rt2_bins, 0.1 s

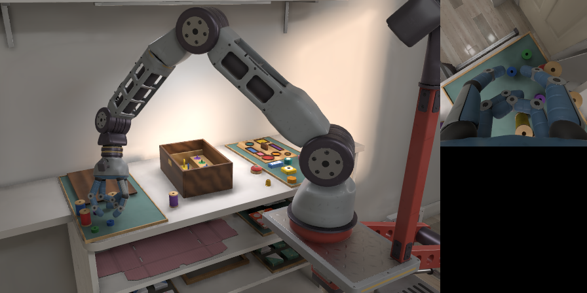R 766 -331 38, 21 38 -90, 87 -49 0, 24, tips 18 -21 148, 18 19 146, -18 -20 97, -18 9 126. Base. Camera 953 686 601, -43 -83 -35, -89 46 0

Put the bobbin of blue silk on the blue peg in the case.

0 128 128 128 128 128 128 206 128 128 128 128 128 128 128 128 128 128 128 128 128 128 128
